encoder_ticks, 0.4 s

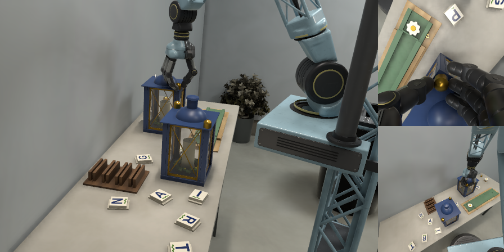R joints -29 25 -42 118 24 45 -75, 609 -50 234, 0 0 -100, 67 74 0, 22, tips 0 -23 176, 30 18 178, 0 22 179, -30 20 178. Torso joints 580. Camera -131 1209 651, 44 -81 -38, -87 -50 7
1718,2333,1576,3391,2318,2562,1195,22,0,-23,176,30,18,178,0,22,179,-30,20,178,580

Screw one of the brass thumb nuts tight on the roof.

1718,2333,1576,3391,2318,2562,1194,28,0,-28,176,30,22,178,0,26,179,-30,25,178,580
